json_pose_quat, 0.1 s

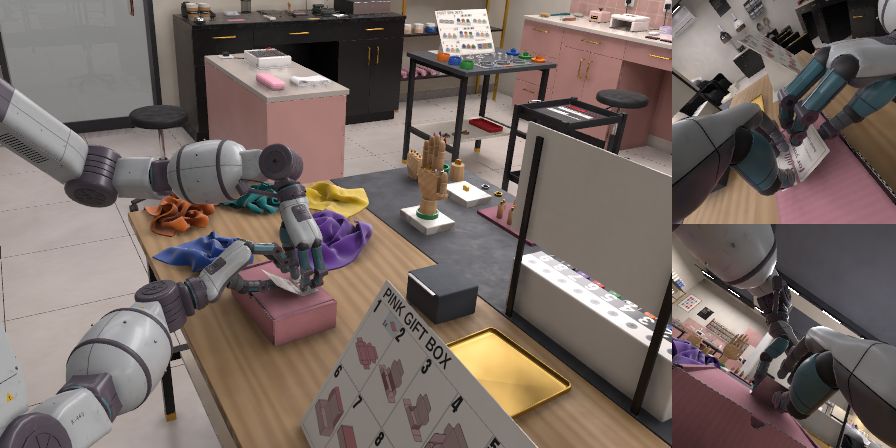R 588 -40 117, 87 5 -49, 48 9 87, 23, tips 22 34 152, 30 78 155, 6 77 154. L 651 -35 89, 0 -4 -100, -9 99 -4, 32, tips 21 -32 153, 30 -84 154, 6 -84 154. Base. Camera 165 -1106 794, 42 79 -44, 89 -46 3
{"right": {"position": [0.588, -0.040, 0.117], "rotation": [0.358, 0.573, 0.644, 0.358], "gripper": 0.023, "thumb": [0.022, 0.034, 0.152], "index": [0.030, 0.078, 0.155], "middle": [0.006, 0.077, 0.154]}, "left": {"position": [0.651, -0.035, 0.089], "rotation": [0.001, -0.046, 0.999, -0.022], "gripper": 0.032, "thumb": [0.021, -0.032, 0.153], "index": [0.030, -0.084, 0.154], "middle": [0.006, -0.084, 0.154]}, "base": [0.000, 0.000, 0.000]}

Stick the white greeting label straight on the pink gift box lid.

{"right": {"position": [0.595, -0.040, 0.124], "rotation": [0.340, 0.583, 0.654, 0.341], "gripper": 0.020, "thumb": [0.021, 0.037, 0.153], "index": [0.030, 0.078, 0.154]}, "left": {"position": [0.651, -0.036, 0.084], "rotation": [0.000, -0.046, 0.999, -0.026], "thumb": [0.022, -0.032, 0.153]}}
